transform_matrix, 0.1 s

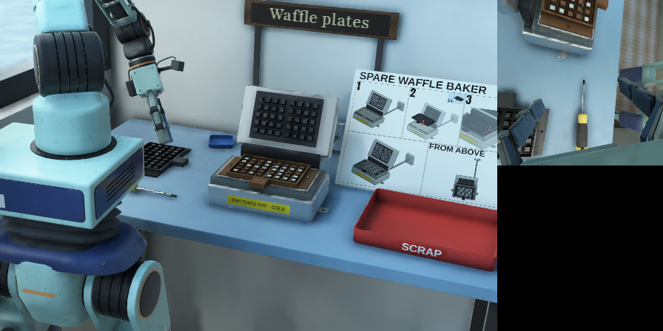R 434 -21 120, -24 -39 -89, -89 -28 36, 138. Base. Camera -1012 -571 713, 90 22 -39, 25 -97 4
matrix: 0.388 -0.890 -0.238 0.434 -0.879 -0.280 -0.386 -0.021 0.277 0.359 -0.891 0.120; gripper: 0.138
base: 0.000 0.000 0.000

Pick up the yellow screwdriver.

matrix: 0.290 -0.938 -0.191 0.428 -0.878 -0.181 -0.442 0.022 0.380 0.296 -0.876 0.105
